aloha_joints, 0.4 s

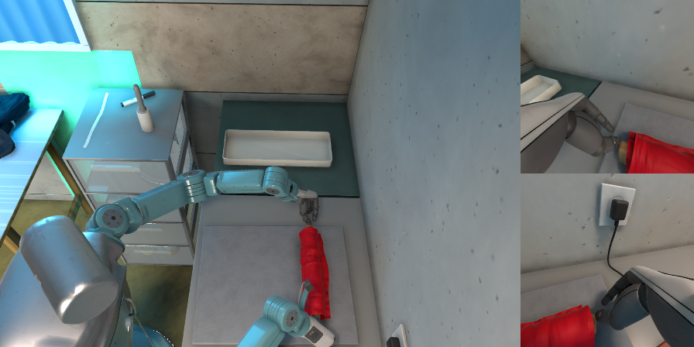R joints 104 -6 -85 50 -125 74 -67, 715 63 52, 17 47 -87, 73 -65 -21, 3, tips 15 33 124, 16 60 125, 6 43 75. L joints 72 48 -32 80 47 -81 74, 691 404 54, 25 -44 -86, -63 -75 21, 3, tips 15 -34 124, 15 -60 126, 7 -43 74. Torso joints 158. Camera 567 -306 1194, -4 62 -79, 100 6 0
[1.258, 0.846, -0.566, 1.392, 0.821, -1.411, 1.298, 0.03, 0.015, -0.034, 0.124, 0.015, -0.060, 0.126, 0.007, -0.043, 0.074, 1.813, -0.098, -1.489, 0.875, -2.180, 1.292, -1.166, 0.04, 0.015, 0.033, 0.124, 0.016, 0.060, 0.125, 0.006, 0.043, 0.075, 0.158]

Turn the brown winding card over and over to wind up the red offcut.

[1.230, 0.818, -0.559, 1.361, 0.753, -1.261, 1.300, 0.07, 0.017, -0.030, 0.125, 0.015, -0.060, 0.126, 0.007, -0.043, 0.074, 1.796, -0.124, -1.534, 0.817, -2.280, 1.173, -1.115, 0.06, 0.016, 0.030, 0.125, 0.015, 0.061, 0.126, 0.006, 0.043, 0.074, 0.158]
